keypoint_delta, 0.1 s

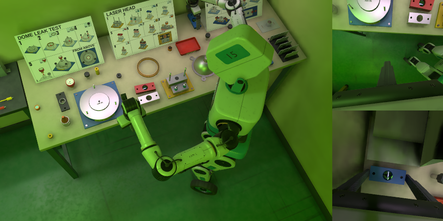R 268 1641 1439, 16 99 7, 37 0 -93, 128. L -93 1459 579, 0 100 0, 83 0 55, 0. Base. Camera 2506, 4 91 42, 100 -5 0

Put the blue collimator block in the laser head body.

R500500500510500475490500527 L500500500504500502496500497 B500500500
